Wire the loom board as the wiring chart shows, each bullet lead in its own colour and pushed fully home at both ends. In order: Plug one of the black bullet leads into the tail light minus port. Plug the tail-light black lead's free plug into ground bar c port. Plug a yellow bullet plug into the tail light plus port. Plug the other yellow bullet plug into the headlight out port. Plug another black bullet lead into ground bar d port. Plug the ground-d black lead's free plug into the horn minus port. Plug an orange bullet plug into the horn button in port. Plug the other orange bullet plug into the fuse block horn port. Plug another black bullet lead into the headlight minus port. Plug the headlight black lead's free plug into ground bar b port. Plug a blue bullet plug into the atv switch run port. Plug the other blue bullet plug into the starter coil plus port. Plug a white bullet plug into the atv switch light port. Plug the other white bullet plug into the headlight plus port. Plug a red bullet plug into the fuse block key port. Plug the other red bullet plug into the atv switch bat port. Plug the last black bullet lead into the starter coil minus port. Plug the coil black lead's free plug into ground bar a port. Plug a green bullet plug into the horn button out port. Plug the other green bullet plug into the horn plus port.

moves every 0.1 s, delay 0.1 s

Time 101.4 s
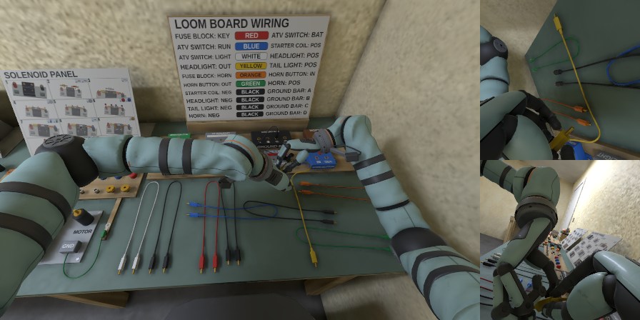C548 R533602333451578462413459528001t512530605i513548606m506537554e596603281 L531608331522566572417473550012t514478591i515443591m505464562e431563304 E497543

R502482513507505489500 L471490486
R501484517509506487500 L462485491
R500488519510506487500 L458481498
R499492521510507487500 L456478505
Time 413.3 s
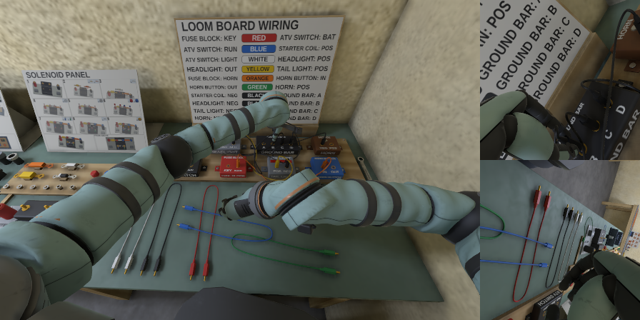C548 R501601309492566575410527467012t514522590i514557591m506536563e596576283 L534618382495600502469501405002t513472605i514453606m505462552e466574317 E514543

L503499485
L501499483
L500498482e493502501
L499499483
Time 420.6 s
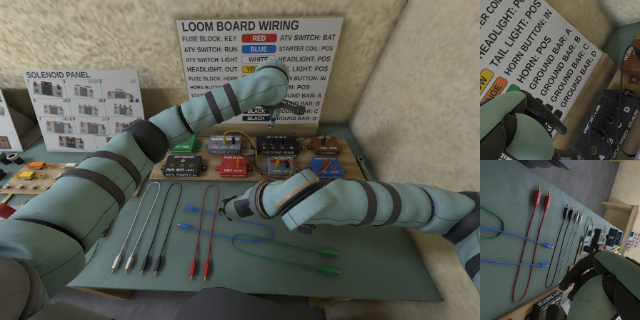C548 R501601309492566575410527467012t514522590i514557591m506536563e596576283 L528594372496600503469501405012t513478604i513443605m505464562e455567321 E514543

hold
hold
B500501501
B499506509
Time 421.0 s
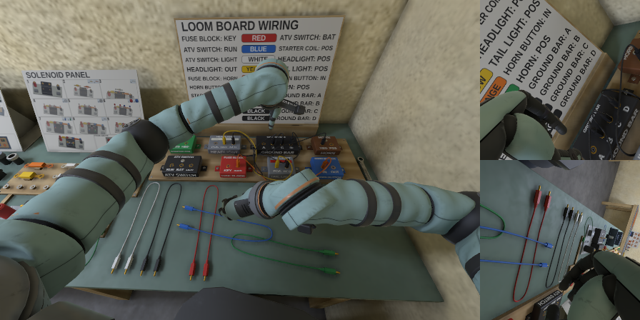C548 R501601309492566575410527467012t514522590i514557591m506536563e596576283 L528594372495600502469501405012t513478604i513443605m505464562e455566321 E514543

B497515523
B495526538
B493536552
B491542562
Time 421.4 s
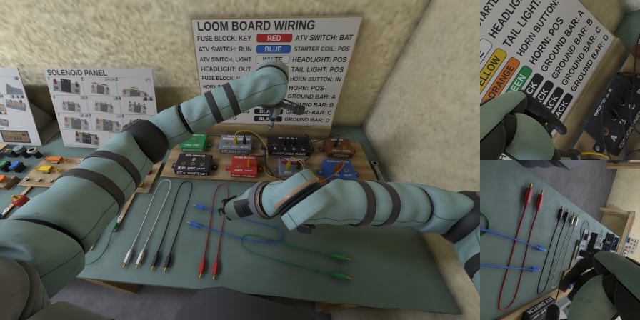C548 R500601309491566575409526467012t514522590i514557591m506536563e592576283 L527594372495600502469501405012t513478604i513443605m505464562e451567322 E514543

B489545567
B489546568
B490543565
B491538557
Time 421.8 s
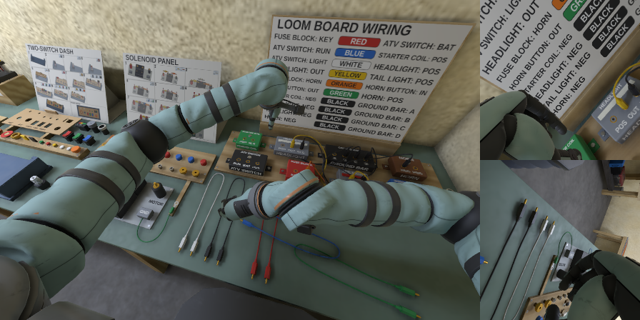C548 R501601309492566575410527466012t514522590i514557591m506536563e596576282 L528594371496600502469501405012t513478604i513443605m505464562e455566320 E514543

B493530545
B496521530
B499510514
hold
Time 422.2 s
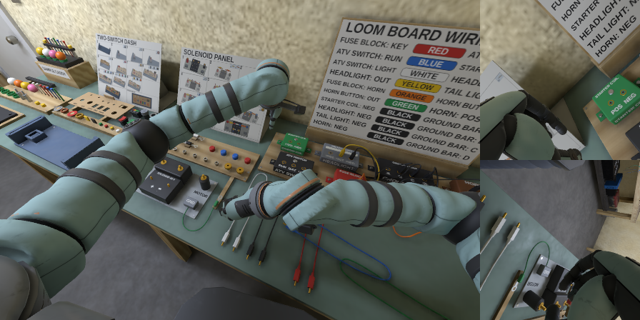C548 R502601309492566575410527467012t514522590i514557591m506536563e598576282 L529594372496600502469501405012t513478604i513443605m505464562e457566321 E514543

hold
hold
L497498498
hold
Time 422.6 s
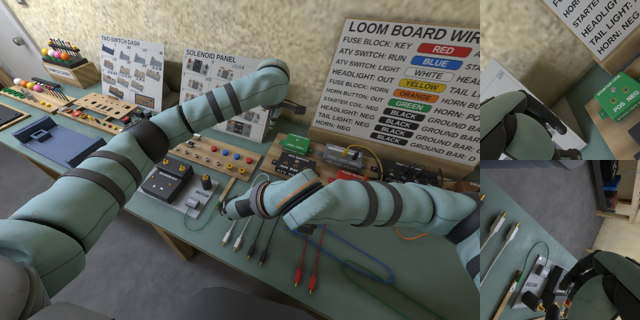C548 R501601309491566575409526467012t514522590i514557591m506536563e595576283 L528594372495600502469501405012t513478604i513443605m505464562e454566321 E514543

hold
hold
hold
hold
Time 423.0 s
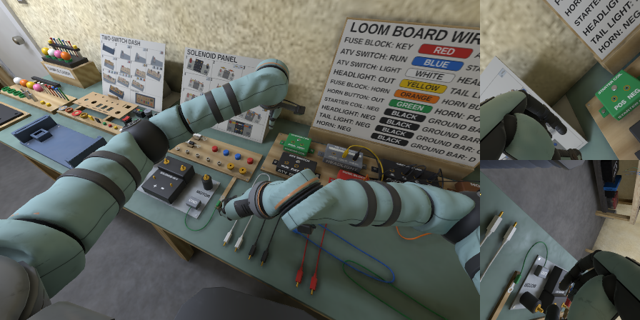C548 R501601309492566575410527467012t514522590i514557591m506536563e596576283 L528594372496600502469501405012t513478604i513443605m505464562e455567321 E514543

E488500
E462500
E428500
E397500
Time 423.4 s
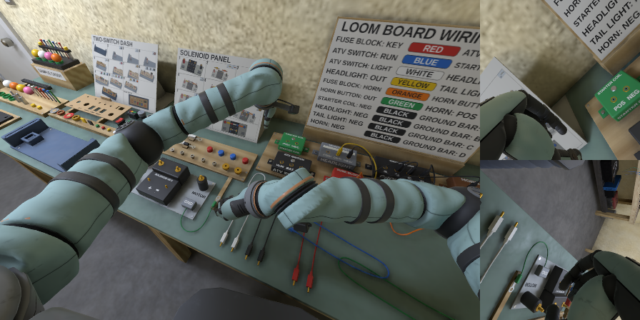C548 R497601309488566574411527462012t514522590i514557591m506536563e593576287 L521594373495600502474501403012t513478604i513443605m505464562e450566319 E511543

E376500
E369500
E377500
E400500
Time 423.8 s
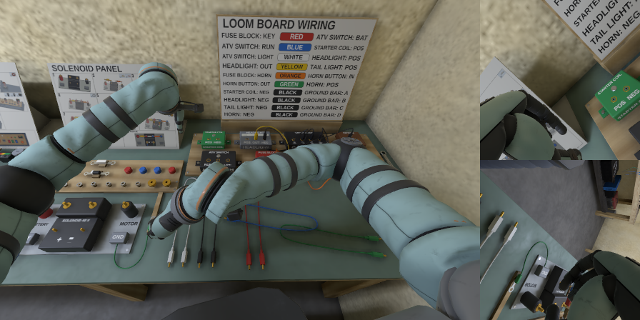C548 R461601296454566560440527425012t514522590i514557591m506536563e555576322 L452594364495600499522501403012t513478604i513443605m505464562e415566283 E483543

E435500
hold
hold
hold
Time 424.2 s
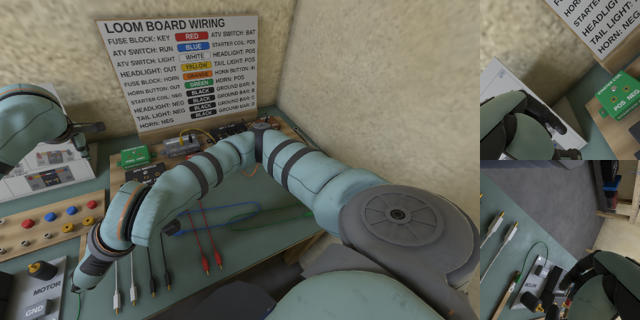C547 R440601277437566541469527409012t514522590i514557591m506536563e521576334 L409594337495600498554501416012t513478604i513443605m505464562e402567249 E463543

hold
hold
hold
R504498503497495496500t500501500i500499500
R508497509495490492500t500502500i500498500m500500499
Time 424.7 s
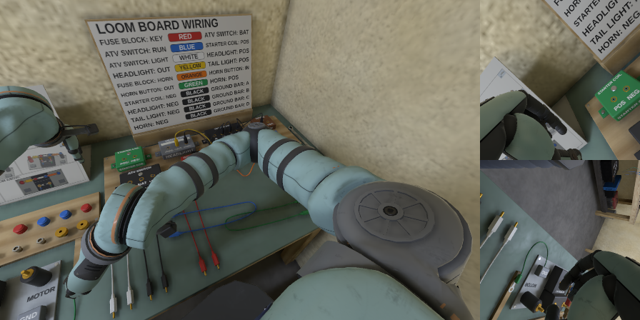C547 R440601276436567539472526408012t514522590i514557591m506536563e519576334 L407594336495600498556501417012t513478604i513443605m505464562e402567247 E462543

R513501515493489490500t501507498i501494498m500500498
R517507521493489490500t500502499i500498499m500500499
R521513525493488491500t500499500i500501500
R523517527493488491500m500500501e531505506
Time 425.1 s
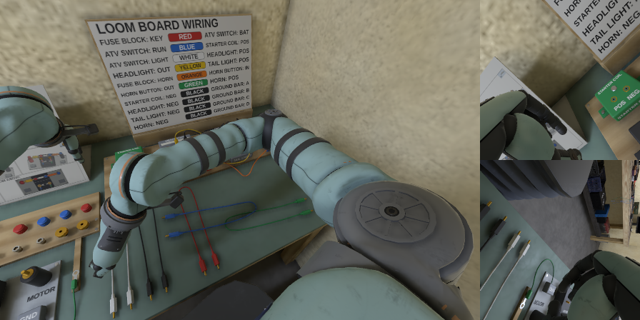C547 R446603283441578521491519402006t515526589i515553590m506536562e528570339 L407594336496600498556501417012t513478604i513443605m505464562e402567247 E462543

R524521529493489490500
R524524528493488490500t500499501i500501501
R521526525494488490500
R518527522494489491500
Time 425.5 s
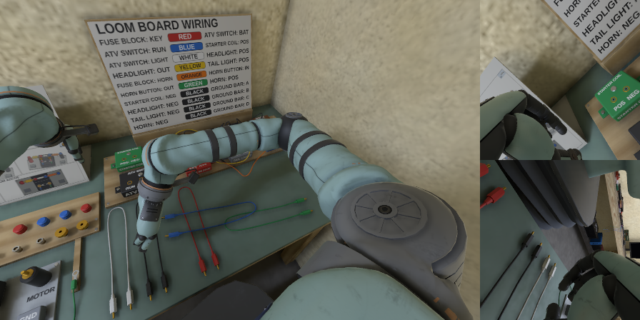C547 R457614296451587502511508401010t514523590i515556591m506536562e540572341 L407594336495600498556501417012t513478604i513443605m505464562e401567247 E462543

R514527517495491492500
R510525511497494494500
R505514504499497497500
hold
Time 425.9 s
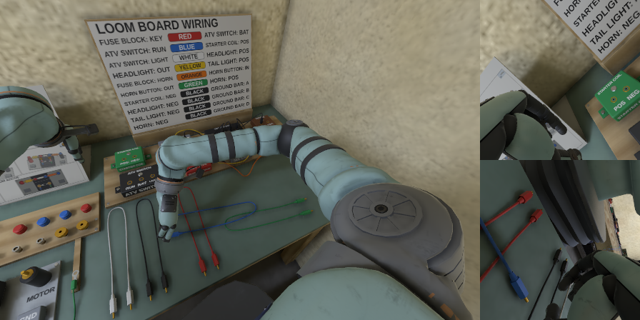C547 R462626302460591490523499403010t514523591i515556592m506536562e543577339 L407594336495600498556501417012t513478604i513443605m505464562e402566247 E462543

hold
hold
R500499499
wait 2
R499499499 L500499498
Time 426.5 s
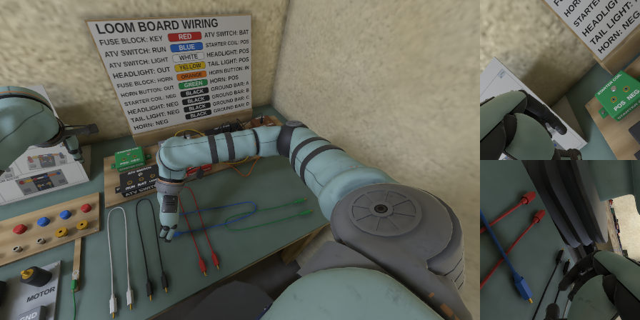C547 R462626302461592491523500403010t514523591i515556592m506536562e542577339 L407594336495600498556501417012t513478604i513443605m505464562e401567247 E462543

hold
hold
L500498499
hold
R502505499
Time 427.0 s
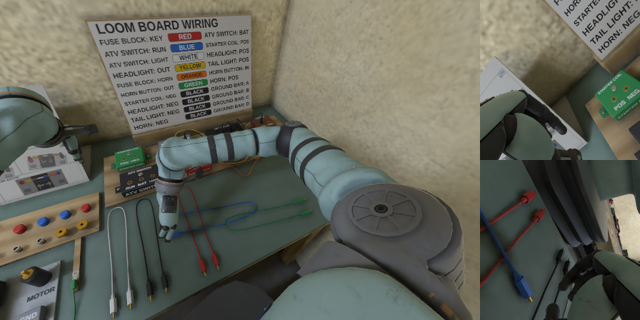C547 R462626302461592491523500403010t514523591i515556592m506536562e542577339 L407594336495600498556501417012t513478604i513443605m505464562e401567247 E462543

R504517498
R504522498500500501500
R503520498
R502514499
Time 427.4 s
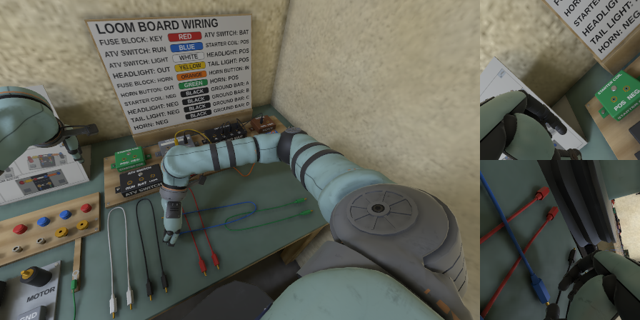C547 R463634302460591490523500403010t514523591i515556592m506536562e543581338 L407594336495600498556501417012t513478604i513443605m505464562e401567247 E462543

R501509499
R500505499
hold
hold
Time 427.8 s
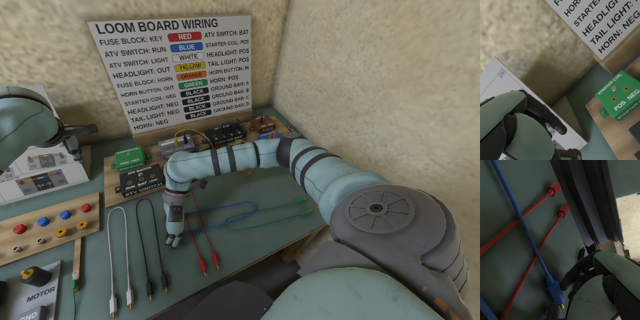C547 R463638302460591490523500403010t514523590i515556591m506536562e544584337 L407594336495600498556501417012t513478604i513443605m505464562e401567247 E462543

L500499499
hold
Rt500505500i500495500
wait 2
Ri500496501
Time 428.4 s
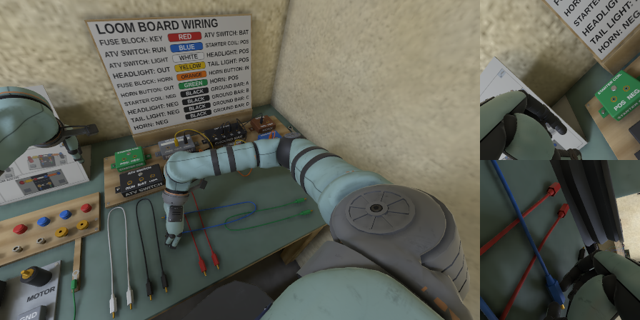C547 R463638302460591491523500403006t514526590i515553591m506536562e543584337 L407594336495600498556501417012t513478604i513443605m505464562e401567247 E462543

Ri500496501
Rt500497500i500498501
Rt500499499i500498499m500500499
Rt501503497i501496497m500500498
Rt501507496i501494496m500500497
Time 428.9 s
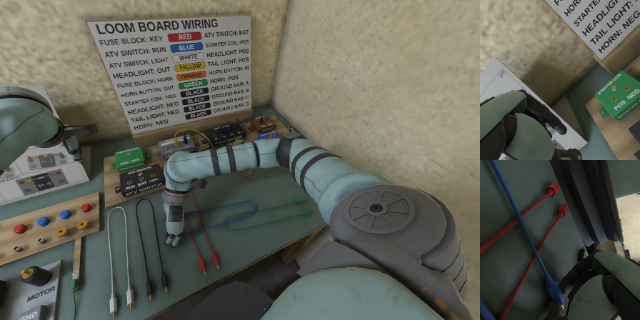C547 R463637302460591491523500403005t514526590i515551591m506536562e543584337 L407594336495600498556501417012t513478604i513443605m505464562e401567247 E462543

Rt501506497m500500497
Rt501505499i501495499m500500497
Rt501506499i501494499m500500497
Rt501503500i501497500
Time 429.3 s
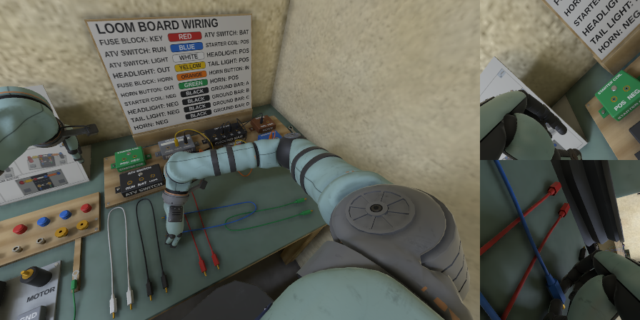C547 R463638302460591491523500403002t514528589i515549590m506536559e544584336 L407594336495600498556501417012t513478604i513443605m505464562e401567247 E462543

Rt501504499i501496499m500500497
R500499499t501505498i501495498
Rt501506497m500500497
Rt501507497i501494497
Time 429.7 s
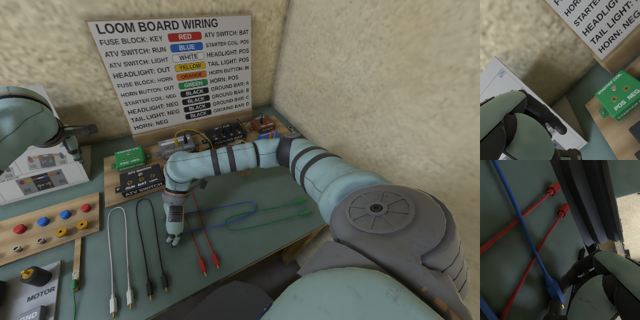C547 R463638302460591491523500403002t515528590i516549591m506536555e543584337 L407594336495600498556501417012t513478604i513443605m505464562e401567247 E462543

Rt501508497i501493497m500501498
hold
hold
R501498499
R501496499
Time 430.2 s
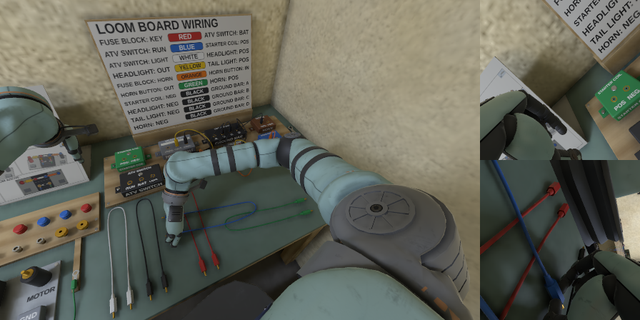C547 R463638302460591491523500403002t515528590i516549591m506537553e543584337 L407594336495600498556501417012t513478604i513443605m505464562e401567247 E462543

R500492499t501506498
R500489499t501503499i500496499m500501499
R500490499i500497499m500501500
Rm500500501
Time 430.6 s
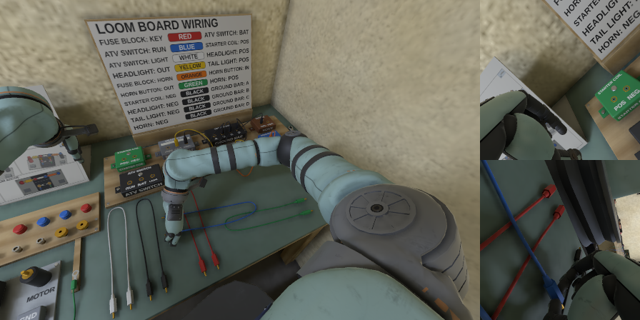C547 R463635302460591491523500403002t515528590i516548591m506538553e544583337 L407594336495600498556501417012t513478604i513443605m505464562e401567247 E462543

hold
hold
hold
hold
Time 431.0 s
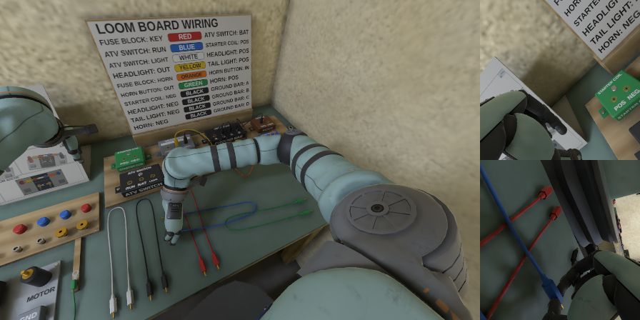C547 R463634302460591491523500403002t515528590i516549592m506538554e544582337 L407594336495600498556501417012t513478604i513443605m505464562e401567247 E462543

R501492499498506498500t500505498i500494497
R501486500496512496500t501508496i501492495
R501486502495514496500
R500488503494516496500t501509496i502491495m500500499
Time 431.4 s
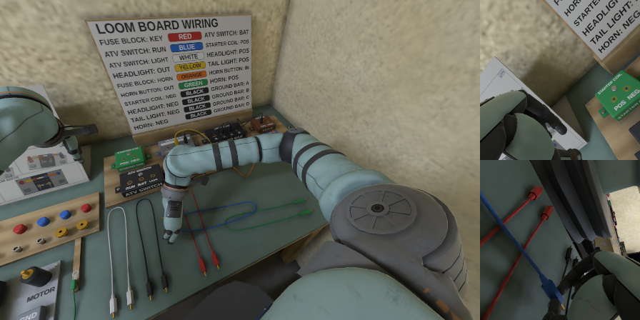C547 R464631302462592491514496401002t515528590i515548591m506538554e545581338 L407594336495600498556501417012t513478604i513443605m505464562e401567247 E462543

R500488503494517496500
R501488504494516496500
R501488505494516495500
R501489506494517495500
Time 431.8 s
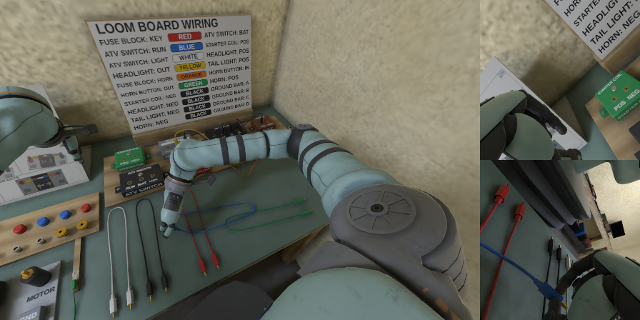C547 R464627304466594492489488401002t515528590i516548591m506538553e550579339 L407594336495600498556501417012t513478604i513443605m505464562e401567247 E462543

R502489507494517496500
R502489507494516496500
R502489508494516495500
R501489508494516495500
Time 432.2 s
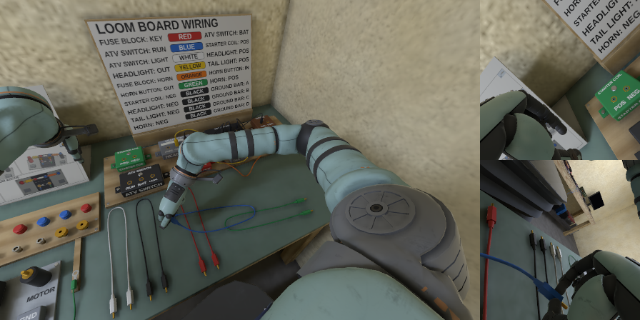C547 R464622308471595491463480409002t515528590i516548591m506538553e555576340 L407594336495600498556501417012t513478604i513443605m505464562e401567247 E462543

R501490508494516496500e509489502
R502491508494516496500
R502490509494516495500
R502490509495516495500
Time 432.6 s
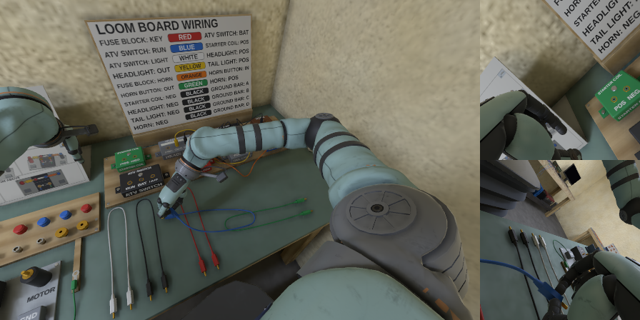C547 R465619312475596489441476423002t515528590i516548591m506538553e560571341 L407594336495600498556501417012t513478604i513443605m505464562e401567247 E462543

R502491509495517496500
R502491509494517496500
R502492509494516495500
R501492509494516495500 L501498498501501500500
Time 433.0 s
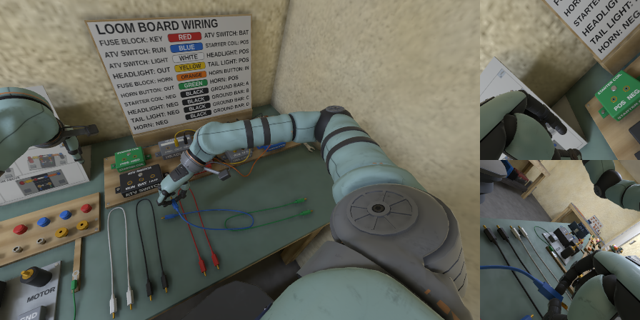C547 R466615317479597486422475443002t515528590i516548591m506538553e564566341 L407594336495600498556501417012t513478604i513443605m505464562e401567247 E462543

R501492509494516496500 L506498495507504499500
R502493508495516496500 L512498492513508498500
R502493507495516495500 L522497488515510498500
R501493507494517495500 L531496484515510498500
